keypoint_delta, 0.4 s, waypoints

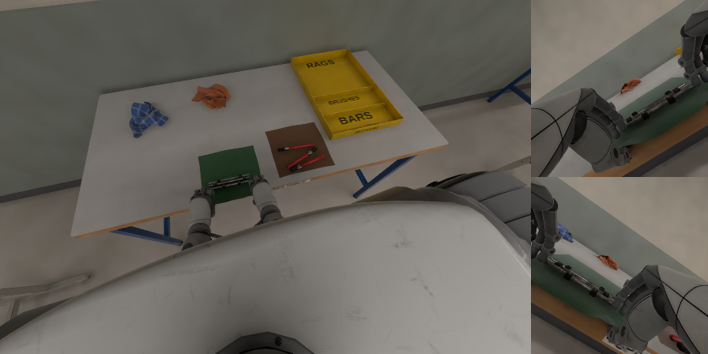R -42 647 262, -19 85 49, -21 -52 83, 27, tips 15 27 134, 25 71 135, 6 69 135, -11 69 131. L -206 647 219, -5 85 53, 21 53 -82, 23, tips 15 -30 134, 25 -71 135, 7 -68 135, -11 -71 131. Base. Camera 1463, 0 90 44, 100 0 0

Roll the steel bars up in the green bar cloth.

R496495514507509466509527462t500500500i500494500m500492500r500492500 L498496515506509469510531455t501494500i500506500m500508500r500506500 B500500500
